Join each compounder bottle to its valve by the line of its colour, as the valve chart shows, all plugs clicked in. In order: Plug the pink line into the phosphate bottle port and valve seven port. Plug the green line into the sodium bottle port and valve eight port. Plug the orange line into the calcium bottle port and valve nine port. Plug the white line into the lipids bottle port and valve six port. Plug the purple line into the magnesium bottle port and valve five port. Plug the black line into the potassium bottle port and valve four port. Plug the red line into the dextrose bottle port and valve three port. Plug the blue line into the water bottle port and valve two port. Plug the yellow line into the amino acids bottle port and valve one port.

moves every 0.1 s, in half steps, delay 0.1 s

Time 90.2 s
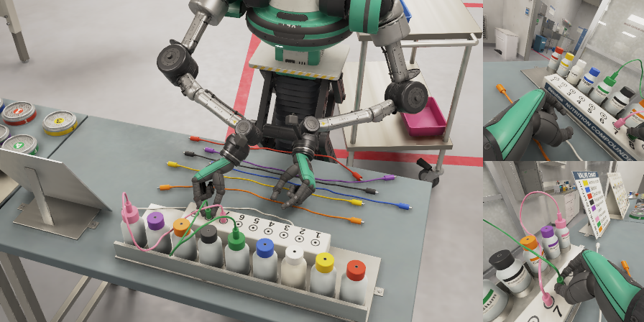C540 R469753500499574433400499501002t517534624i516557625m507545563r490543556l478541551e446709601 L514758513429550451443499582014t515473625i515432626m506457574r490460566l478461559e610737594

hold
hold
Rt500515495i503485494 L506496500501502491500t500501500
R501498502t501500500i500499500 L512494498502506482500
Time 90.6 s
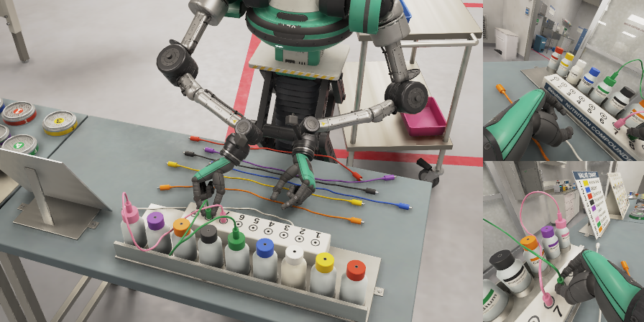C540 R469753500499574433400499500002t516534624i516557625m507545563r490543556l478541551e446709601 L514758513429551451443500582014t515474625i515432626m506457574r490460566l478461559e610736594

R501498504t500499500i500501500 L520490495503510471500
R500496506t500499500i499501500 L530488494504512463500
R500490519t500498499i500501499e485494505 L533486493506514458500
R499486528503498501500i500501499 L535488492506514458500
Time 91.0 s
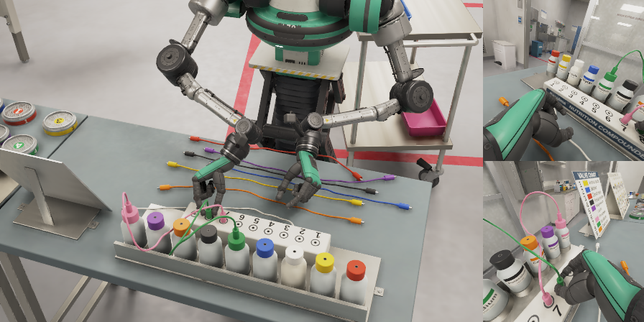C540 R469752501499574433400499500006t516532624i515560626m507545563r490543556l478541551e445709601 L520756512440569458452511587015t515474625i515432626m506457574r490460566l478461559e614732588

R496488525507492508500t499493500i499508499m500499504r500499502l500500502 L535490492506514458500e523470462
R490494518513486514500i499508500r500497504l500499503 L536490494506514458500e519470464
R480494522523478524500m500499508r500498506l501498506 L535490492506514458500e516472467
R474494528530470532500t499499500m500500505r500499504 L533492493504514458500e511474471
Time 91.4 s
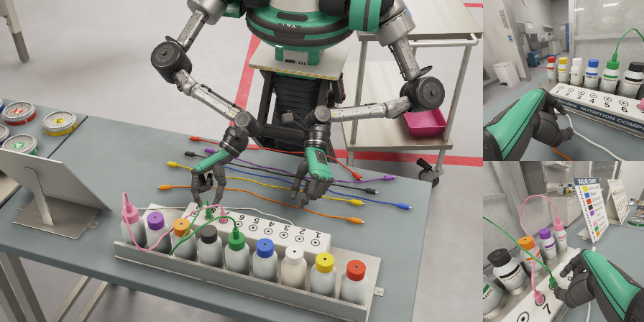C540 R468751506498578438401492493015t516526624i515567625m507544566r490541559l478541553e440706603 L527755511457584466464519591015t515474625i515432626m506457574r490460566l478461559e618726581

R468494535534464537500m499501504l500500503 L533492493504514458500
R466494537534464537500m499500502r500500502l500500502 L533492493506514458500
R467496539533466535500m500500502r500500502l500500502 L533494493506514458500
R469498538533466535500m500500502r500500502e464466519 L533496493506512458500
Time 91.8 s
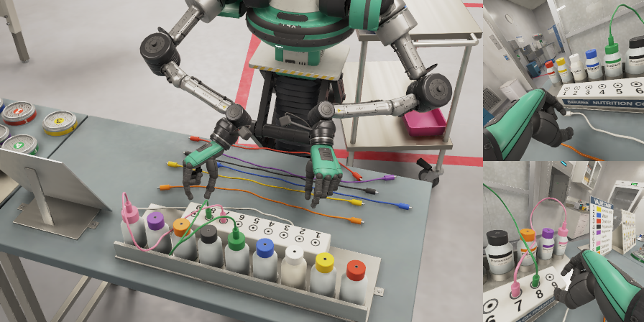C540 R461750513490589456410473465016t515526624i515568625m506544571r490540563l479540558e432701607 L535754510481594472480524595015t515474625i515432626m506457574r490460566l478461559e620722576

R468500536534464537500m500500502r500500502l500500501e466464518 L534498494506512458500
R468502536534464537500e469466519 L534498494505514460500
R469504538534466537500 L534500494504514458500
R469502538533466535500m500500501 L532500495506514458500
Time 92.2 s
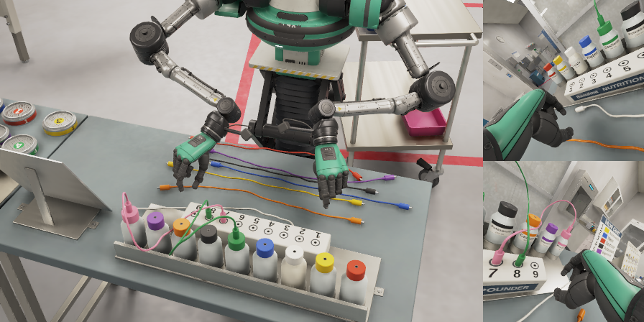C540 R454750522474593474431463437015t515526624i515568625m506544573r490540566l478539559e425694611 L543754509507597476497524597015t515474625i515432626m506457574r490460566l478461559e620718572

R469506538533466535500 L532502495506514458500
R470508540533464535500 L534504494504514458500
R470510540534464537500 L534508494504514458500
R469512538534466537500e479474520 L532508495506514458500
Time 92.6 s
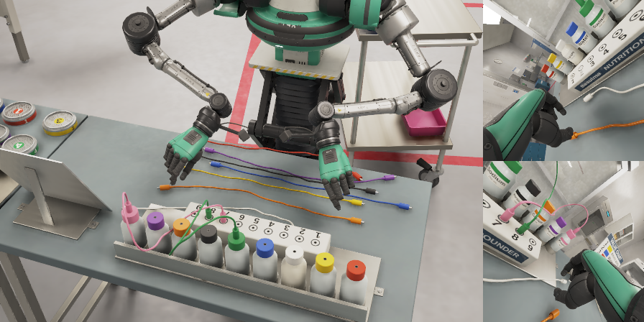C540 R447752530455589487459467415015t515526624i515568625m506544574r490540566l478539559e420689616 L551755507534591477513520597015t515474625i515432626m506457574r490460566l478461559e620715569

R471518538533466535500e484476516 L532512495506512458500
R475522536533466535500e486482515 L528518496504514458500
R479526531531466536500e493488509 L522520497505514460500
R485528522530468532500 L516522499506512464500
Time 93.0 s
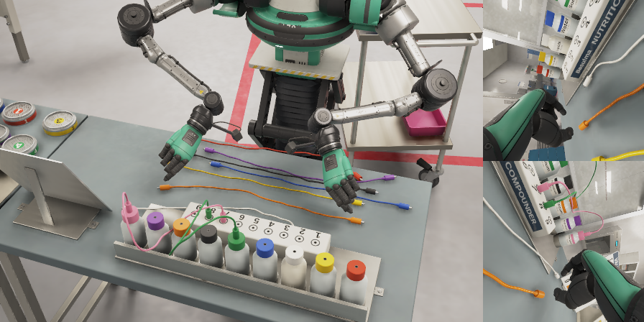C540 R440756539433574494492485401015t515526624i515568625m506544574r490540566l478539559e417685619 L559758506560576475529508595015t515474625i515432626m506457574r490460566l478461559e618714567

R492522513524474526500 L508518499505508471500
R496520508517482519500 L503516501503508478500
R501512502510490511500 L500510500502506487500
R500506500506494504500 L500504500500502494500
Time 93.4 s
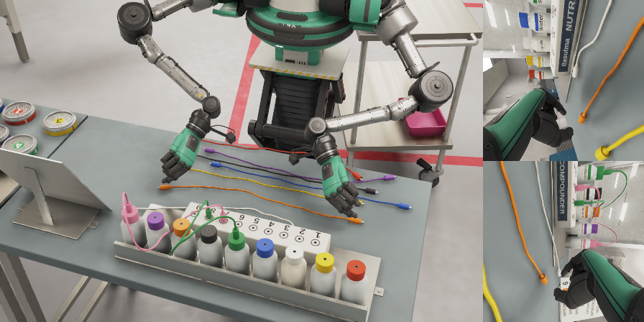C540 R438760541424565493507498400015t515526624i515568625m506544574r490540566l478539559e418685618 L560761506570566473535501594015t515474625i515432626m506457574r490460566l478461559e616715566

R500502500503498501500 L500500500499500498500
hold
hold
hold
R498514501 L500514500
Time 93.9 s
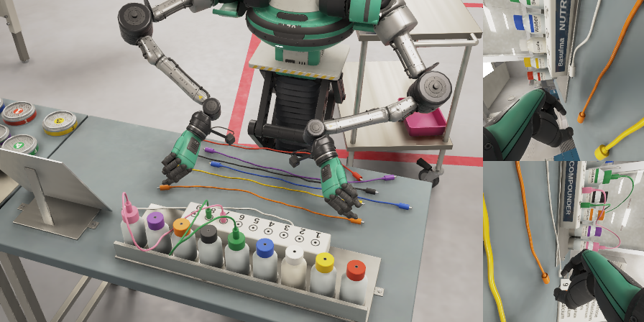C540 R438760541423564493508500400015t515526624i515568625m506544574r490540566l478539559e418685618 L560761506571565473535500594015t515474625i515432626m506457574r490460566l478461559e615715566

R497530503498498501500 L501530502e496504499
R499540503 L499540503
R500538500500496500500 L500536500
R500528500500498500500 L500526500
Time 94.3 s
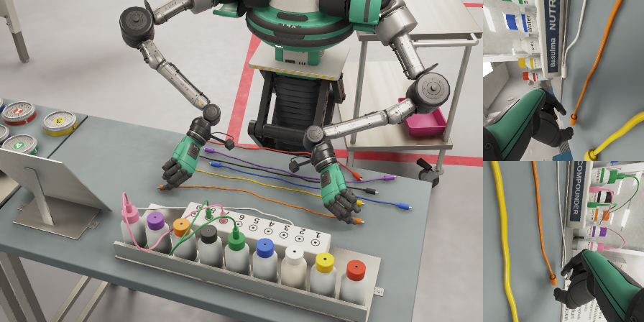C540 R438767541423564492510499400015t515526624i515568625m506544574r490540566l478539559e419689617 L560768506571565473535500594015t515474625i515432626m506457574r490460566l478461559e614716566

R501514502 L500514500
R501504502e502496495 L501506502
hold
hold
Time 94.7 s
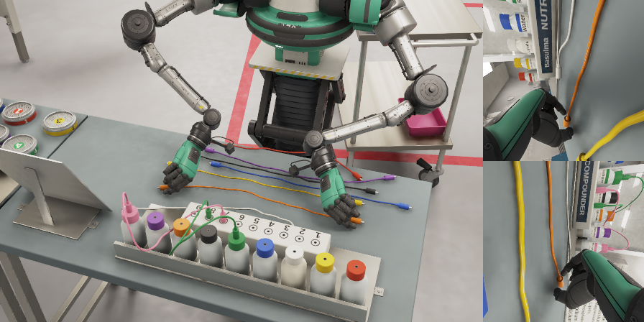C540 R438769541423564491510499401015t515526624i515568625m506544574r490540566l478539559e420689617 L560770506571565473535500594015t515474625i515432626m506457574r490460566l478461559e614717567

hold
R499500498500498500500t500502500i500498500 Lt500496500i500504500
Rt500505500i500496500 Lt500493500i500506500
R499500498i500496500 Li500506500
Rt500504500i500496500 Lt500494500i500506500
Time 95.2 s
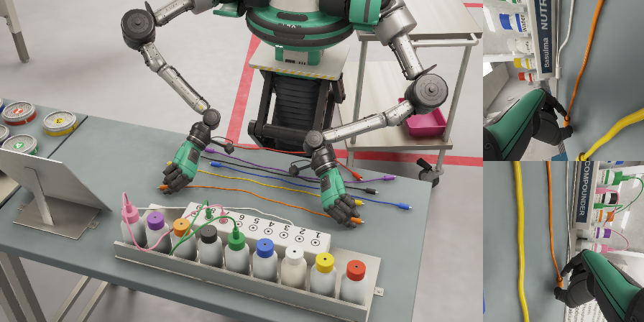C540 R438769541423564491511499401010t515530624i515565625m506544574r490540566l478539559e420689617 L560770506571565473535500594007t515469625i515437626m506457574r490460566l478461559e614717567

Rt500504500i500496500 L499500498t500494500i501506500
Ri500495500 Lt500494500i501507500
Rt500504500i501495500 L500500500t501496498i501505498
Rt500504500i501495500 Lt501491496i501509496m500500498r500500498l501499499
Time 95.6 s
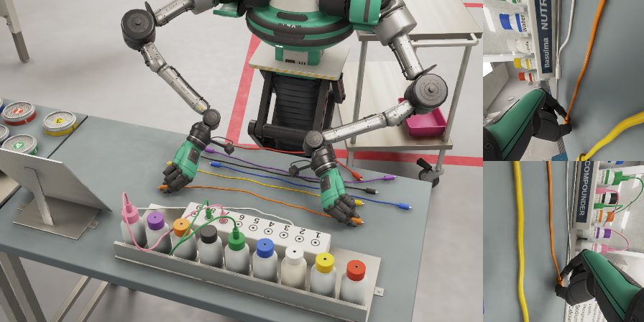C540 R438769541423564491511499401004t515533625i516560626m506544574r490540566l478539559e420689617 L560770506571565473535500594003t515466625i516441626m506457574r490460566l478461559e614717567

Rt500502499i500498499 Lt502486495i502513495m500500497r500500497l501499497
R500498500t501506498i501493498m500500499r500500499l501500499 L500498500m500500497
R502492499t501511496i501489496m500500497r500500497l501500497 L498492501m500500497r500500497l501500497
R504482499t501512496i502488496 L496482501m500500497r500500497
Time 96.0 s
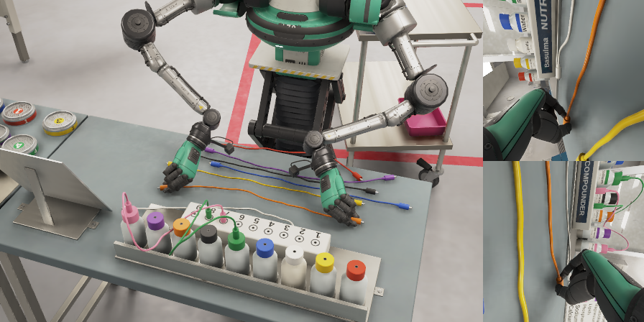C540 R438769540423564491511499401003t515534624i516559625m506544573r490540564l479540558e420689617 L560770506571565473535500594002t515465624i516441626m506456571r490460563l479460556e614717567

R506468498t501513496i502488496m500500497r500500497 L494468502t501489497i502511496m500500497l500500498
R508458497m500500497r500500497l500500498 L492458503t501493498i501507498m500500497r500500497l500500498
R508454497m500500497l500500498 L491454503t501494498i501506498m500500497
R508458497m500500497r500500497l500501498 L492458503m500500497r500499498l500499499
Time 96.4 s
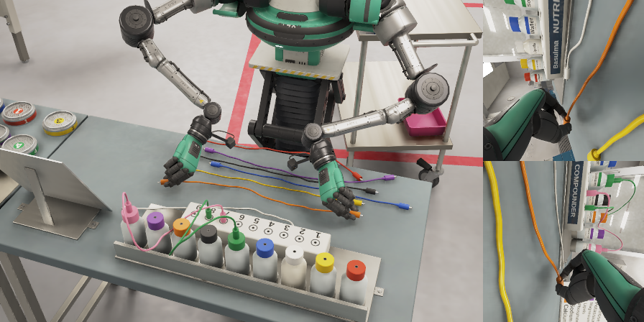C540 R439761540423564491511499401002t515535624i516559625m506544569r490540561l479540555e418686618 L559762507571565473535500594003t515466624i516441626m507456567r490460559l479460554e614715566

R506474498 L496474501
R502490499m500500497r500501497l500501498 Lr500498500
hold
hold
R497496497495506491500t502514496i502486495m500500497r499501499l500501498 L485490495501496510500t501493498
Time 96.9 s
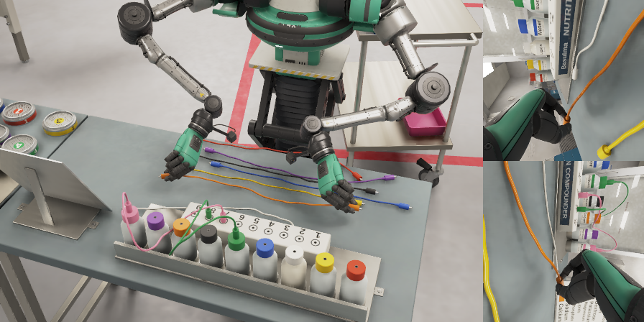C540 R440758540423564491511499401002t515535624i516559625m507544566r490541557l479541553e418685618 L558759507571565473535500594003t515466624i516441626m507456565r490458559l479459553e614715565

R495494493489512481500 L469476490503494520500i501507498r499500499
R492488490484518467500t502514495m500501498e490494518 L438458479504492535500
R491482486479524459500m500501499r500501499e488492521 L414446473503490545500
R488476485478528455500 L397438466503488550500
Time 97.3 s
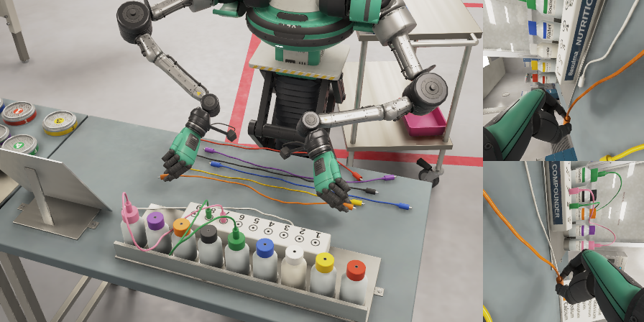C540 R439757538434575492500490401002t515535624i516559625m507545563r490542557l478542551e416684621 L549754504560577478530504595003t515466624i516441626m507456565r490458558l478459553e608715563

R491476486478528455500 L391438466504486549500t501492498m500499499r500499499l500499499e428496474
R492474488478528455500 L389440467504486549500e422494476
R490474491475528454500 L389442467503488550500t501491497i501508497e421494481
R492472494475528454500 L387448467503488550500t502490497i502510497m500500499r500500499e421494487
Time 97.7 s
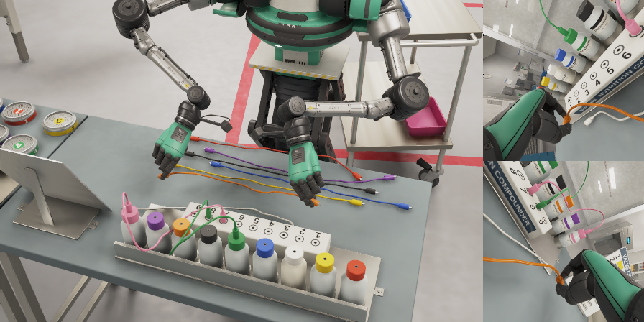C540 R438752535460591489475478406002t515535624i516559625m507545563r490542556l478542551e413683628 L525742497531594485518509598003t515466624i516441626m507455565r490458557l478459552e592715558

R492472496476526455500 L386450466503488550500t502488496i502511496l500500499
R492472496478526455500 L386454466503488552500t502487496i502513496m500500498r500499499
R493476498478528455500 L386458466503488550500t502485496i502514495r500499499
R492474496477528453500 L384464464503488550500t502485495i502515494
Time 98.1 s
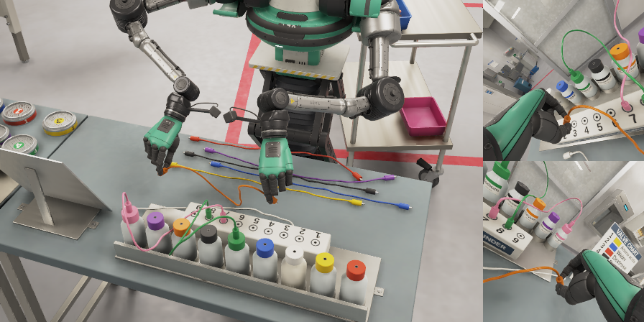C540 R438747534488597478450475417002t515535624i516559625m507545563r490542556l478542551e410683636 L500732490497599490506511599002t515466624i516441626m507455563r490457557l478458551e575712557

R494474496477528453500 L383470462503488550500
R492476494478528455500 L385478462503486550500
R491480493476526455500 L387486461503486550500e433460502
R490488491477526457500e496498520 L400498463502488548500e451458498
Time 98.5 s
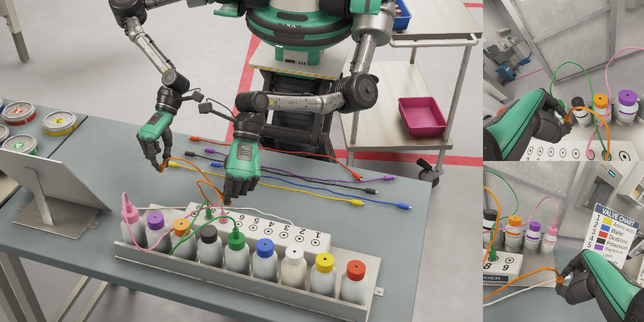C540 R437742532513592462428483433002t515535624i516559625m507545563r490542556l478542551e409683642 L475726483464593492493507600002t515465624i516442625m507455563r490457556l478458551e558705557

R492494490479524459500 L420506464501488546500e465462497
R494496489484520465500 L445516470501490538500e477474500
R495500493490514476500 L467518478499492528500e485482501
R499498496493510486500 L484516484500494517500e494490500
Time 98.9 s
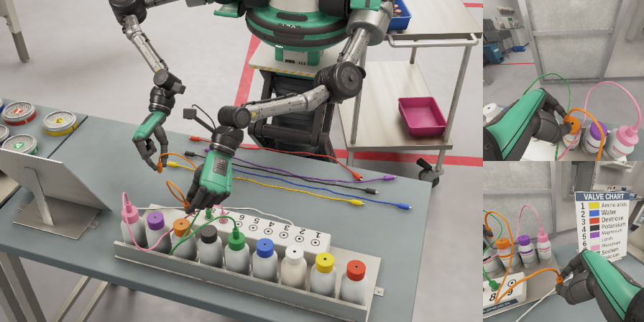C540 R436740530530579447415496447002t515535624i516559625m507545563r490542556l478542551e409683644 L458727476440579490485501599002t515465624i516442625m507455563r490457556l478458551e552698557

R499500498495506493500 L495510491499496509500e499494498
R500500500 L501506496t501490497i501510497
L501500497t501493498i501506498
Lm500500501
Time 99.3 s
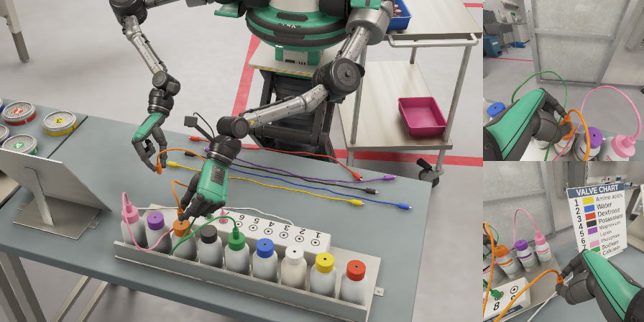C540 R436740529531576444413499450002t515535624i516559625m507545563r490542556l478542551e409684645 L457728475435575488483500598003t515466624i516441625m507455563r490457556l478458551e551697557

Lr500501501l501500501
Lm500500502
hold
hold
